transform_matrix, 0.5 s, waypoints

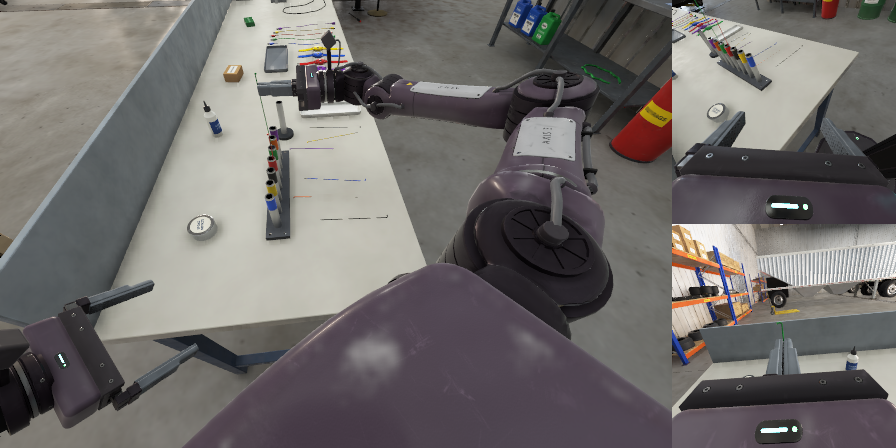R 623 -345 270, 63 78 1, 78 -63 0, 1. L 358 44 168, 12 -82 -56, -97 1 -23, 110. Camera 107 -53 549, 42 -42 -81, -71 -71 0
right matrix: -0.002 0.778 0.629 0.623 -0.007 -0.629 0.777 -0.345 1.000 -0.003 0.006 0.270; gripper: 0.001
left matrix: -0.191 -0.974 0.119 0.358 -0.571 0.011 -0.821 0.044 0.798 -0.225 -0.559 0.168; gripper: 0.110

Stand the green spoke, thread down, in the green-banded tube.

right matrix: -0.002 0.777 0.629 0.623 -0.006 -0.629 0.777 -0.344 1.000 -0.002 0.006 0.222; gripper: 0.000
left matrix: -0.192 -0.974 0.120 0.358 -0.570 0.011 -0.821 0.044 0.799 -0.226 -0.557 0.168
